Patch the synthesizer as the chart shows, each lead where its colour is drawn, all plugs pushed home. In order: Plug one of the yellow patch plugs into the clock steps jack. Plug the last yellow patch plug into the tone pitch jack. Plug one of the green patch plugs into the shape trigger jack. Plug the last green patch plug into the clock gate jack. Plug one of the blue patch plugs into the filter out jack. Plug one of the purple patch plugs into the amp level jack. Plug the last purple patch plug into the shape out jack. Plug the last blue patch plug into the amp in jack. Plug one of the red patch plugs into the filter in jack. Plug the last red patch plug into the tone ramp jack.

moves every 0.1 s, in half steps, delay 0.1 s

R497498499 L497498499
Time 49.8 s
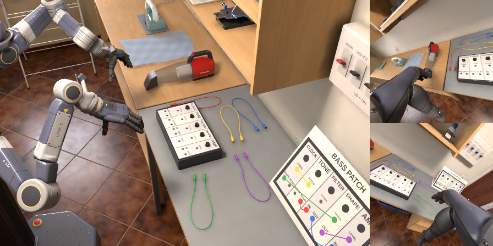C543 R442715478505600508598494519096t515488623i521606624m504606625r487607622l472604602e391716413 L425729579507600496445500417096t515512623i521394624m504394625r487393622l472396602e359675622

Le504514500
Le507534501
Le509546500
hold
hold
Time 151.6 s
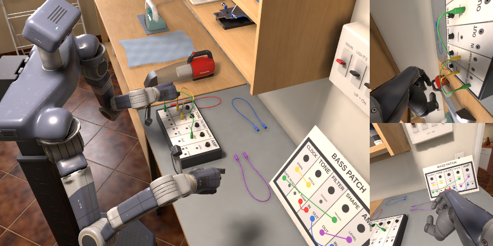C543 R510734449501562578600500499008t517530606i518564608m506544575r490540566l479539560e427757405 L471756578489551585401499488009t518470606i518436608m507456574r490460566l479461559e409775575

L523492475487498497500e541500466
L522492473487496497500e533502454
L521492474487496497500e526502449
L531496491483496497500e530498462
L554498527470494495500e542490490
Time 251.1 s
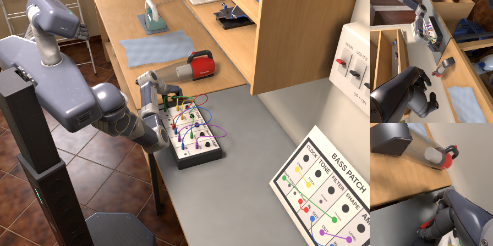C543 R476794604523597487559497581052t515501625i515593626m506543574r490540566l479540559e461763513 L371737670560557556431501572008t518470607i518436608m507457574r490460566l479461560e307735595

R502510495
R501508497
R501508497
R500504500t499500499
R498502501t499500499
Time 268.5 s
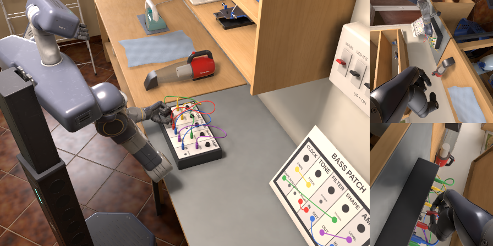C543 R477781562591533476527495596000t511536605i519555607m506545562r490543556l478542550e465770485 L371737670560557556431501572008t518470607i518436608m507457574r490460566l479461560e307735595

Rt507520487i504480485
Rt507521487i504479484
hold
Ri504479484
hold
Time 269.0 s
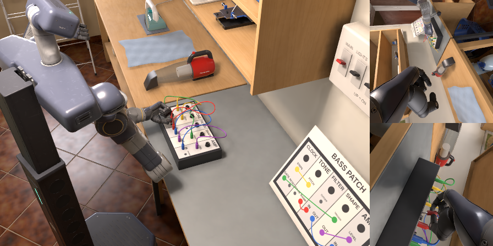C543 R477781562591533476527495596000t510538605i519555607m506545562r490543556l478542550e465770484 L371737670560557556431501572008t518470607i518436608m507457574r490460566l479461560e307735595

hold
hold
R500498496
R501492497500500500500
R501486497507498496500t509518489i503481486
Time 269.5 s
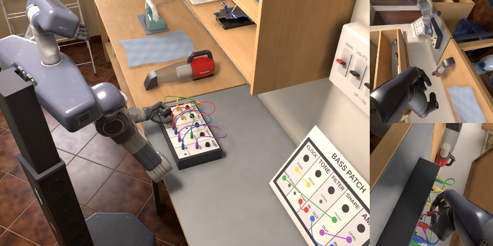C543 R477781562591533475528496596000t508538605i520554607m506545562r490543556l478542550e465770485 L371737670560557556431501572008t518470607i518436608m507457574r490460566l479461560e307735595

R499486494514498493500t510514492i503486490m500500499r500501499
R500490496518500491500t510509496i501490494r499501498l500500499
R503494496521500492500t510508497i501492495r500501499
R504498498521500492500
R504500498517500494500t507510495m500500501l500500501
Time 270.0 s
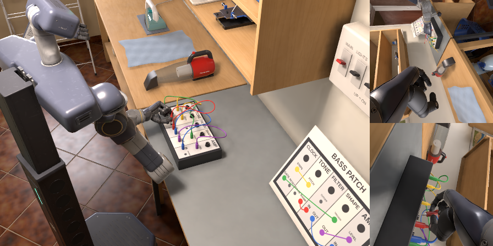C543 R478779562593530481526480594000t511536606i520554608m506545562r490544555l478542550e467770483 L371737670560557556431501572008t518470607i518436608m507457574r490460566l479461560e307735595

R501500497509500496500
R501498497504500498500
hold
hold
hold
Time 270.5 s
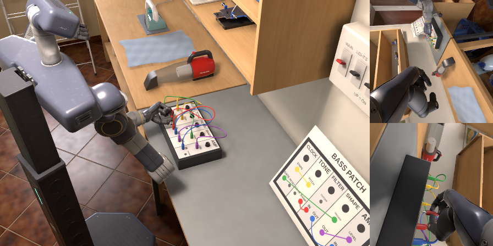C543 R478779562594529483525473593000t513535606i519555608m506545563r490544555l477542551e467769482 L371737670560557556431501572008t518470607i518436608m507457574r490460566l479461560e307735595

hold
hold
hold
hold
R497504495
R496508491
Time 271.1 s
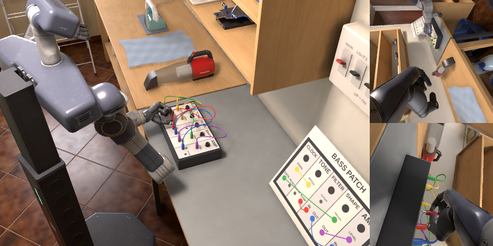C543 R478779562594529483525473593000t513535606i519555608m506545563r490544555l477542551e467769482 L371737670560557556431501572008t518470607i518436608m507457574r490460566l479461560e307735595

hold
hold
hold
R498500496
R498502496
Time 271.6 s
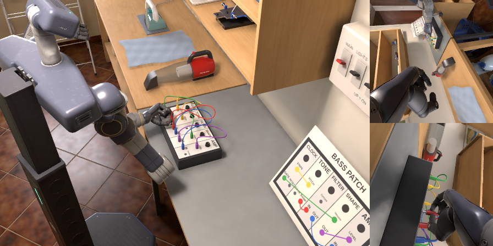C543 R478780562594529483525473593000t513535606i519555608m506545563r490544555l477542551e467769482 L371737670560557556431501572008t518470607i518436608m507457574r490460566l479461560e307735595

R499504498
R499508498
R498508496
R498508496i502489493r500499501
R499510498t504513494i502487491
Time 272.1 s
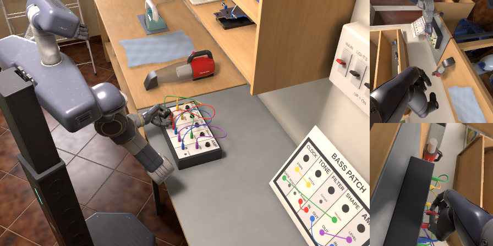C543 R477781561594529483525473593000t513535606i519555608m506545563r490544555l477542551e467770482 L371737670560557556431501572008t518470607i518436608m507457574r490460566l479461560e307735595

R499512498t505515492i503485489
Rt506517491i504483487
Rt506519489i504481486
Rt506521488i504480484
Rt507522487i505479483
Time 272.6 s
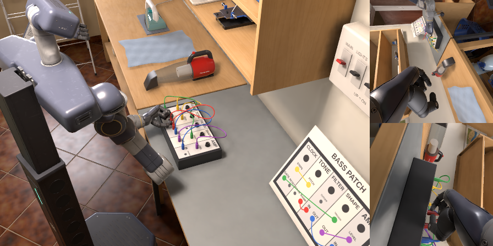C543 R477783562594529483525473593000t512536606i519555608m506545563r490543556l478542551e467770482 L371737670560557556431501572008t518470607i518436608m507457574r490460566l479461560e307735595

hold
R498508496498500501500
R497512495495500503500
R497516495493500504500
R497518495493500504500
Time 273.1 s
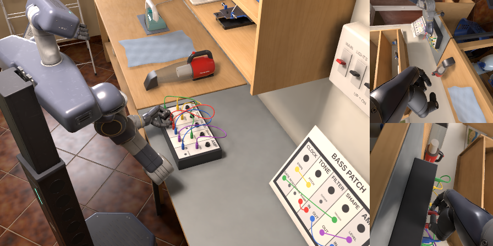C543 R477783561594529482525474593000t511537605i519555608m506545563r490543556l478542551e467770482 L371737670560557556431501572008t518470607i518436608m507457574r490460566l479461560e307735595

R496520493
R498518492496500502500
R496516493t509521486i505479484
hold
R498510496
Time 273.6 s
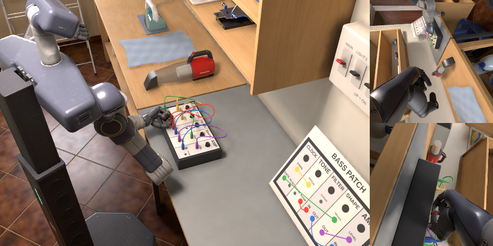C543 R477785561594530481526477594000t510538605i518556608m506545563r490543556l478542551e466770482 L370737670560557556431501572008t518470607i518436608m507457574r490460566l479461560e307735595

R498504496
R498504496
R498504496
hold
hold
R499498498
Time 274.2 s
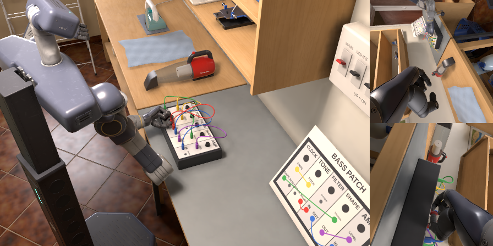C543 R477785561593530481526478594000t511538605i519556608m506545563r490543556l478542551e466770482 L371737670560557556431501572008t518470607i518436608m507457574r490460566l479461560e307735595

R499494498
R499494498
Rt508520487i505480486
Rt508520486i505480485
R499496498t508521485i505479484
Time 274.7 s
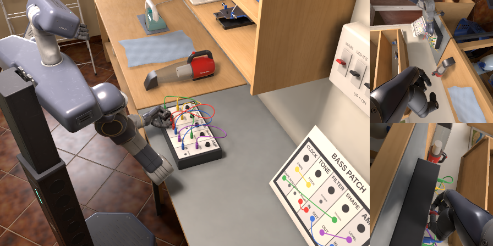C543 R477784561593530481526479594000t512537606i519556608m506545563r490543556l478542551e466770482 L371737670560557556431501572008t518470607i518436608m507457574r490460566l479461560e307735595

R498498496
hold
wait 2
Rt506519488i504482487
R499500498t503508496i502492496
Rt500499500i500500501
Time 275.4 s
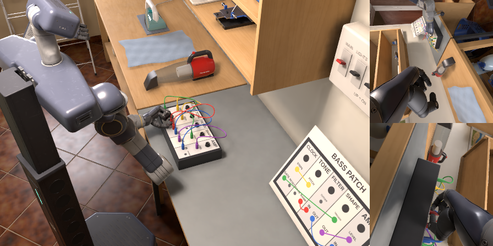C543 R477784561594530481526478594000t513537606i519556608m506545563r490543556l478542551e466770482 L371737670560557556431501572008t518470607i518436608m507457574r490460566l479461560e307735595

Rt500498500i499502500
Rt500497500i499503499
Rt500496501i499504499
Rt502493502i499507499m500499504r500498503l501498502
Rt504496500m500498507r500497504l500499502
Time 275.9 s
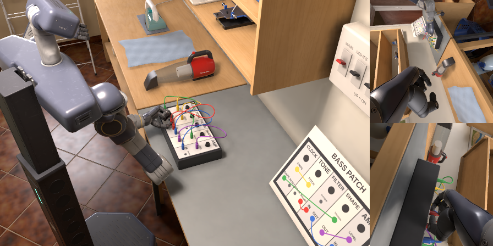C543 R477784561593530481526478594004t512533606i518559608m506545563r490543556l478542551e466770482 L371737670560557556431501572008t518470607i518436608m507457574r490460566l479461560e307735595

Rt504499500i499503500m500498508r500498506l500499504
Rt503501499m500499507l500499503
Rt502501500i500499500m500500505l501498505
Rr500500502l501499504
Rr500500502l501499504
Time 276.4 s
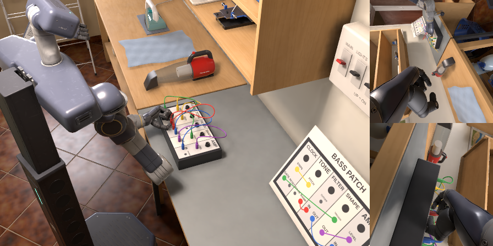C543 R477784561593530481526478594009t517530607i518564608m507543572r490540562l478540555e466770482 L371737670560557556431501572008t518470607i518436608m507457574r490460566l479461560e307735595

Rr500500502
Rr500500502
R498496496t500497500i500503500r500500502
R495478498t499489500i499511499m500500501
R489454501t498485502i498515501e487506504
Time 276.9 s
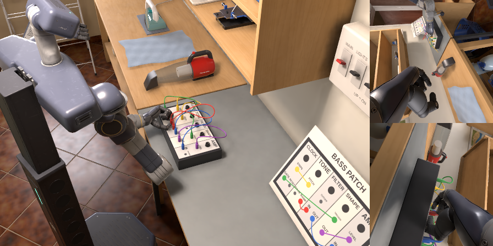C543 R477783561593530481526478594010t517529607i518565608m507543574r490540566l479539559e466770482 L371737670560557556431501572008t518470607i518436608m507457574r490460566l479461560e307735595

R487428502e470514504
R483410502t499493501e462516510
R474406502498500505500e464512531
R462410504494498514500e480498564
R453424508493496517500
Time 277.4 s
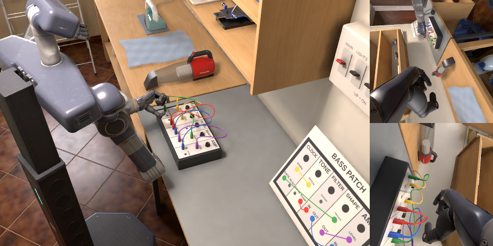C543 R471762563592534480527481594031t516515608i516579609m506543574r490540566l479539559e459773485 L371737669560557556431501572008t518470607i518436608m507457574r490460566l479461560e307735595

R447446511495496516500
R443460511495498516500e478484581
R442464509495500516500e436500559
R442468509496500515500e408508539
R442474509496498513500e401506530
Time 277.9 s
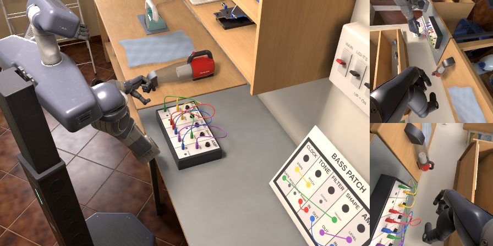C543 R456749566586547480527491596032t516514608i516579609m506543574r490540566l479539559e452770506 L371737670560557556431501572008t518470607i518436608m507457574r490460566l479461560e307735595

R442474509496498513500e401498525
R441474512496500513500e401490525
R437474512496500513500e400482523
R442478509496500509500e418482519
R455484505e445486512
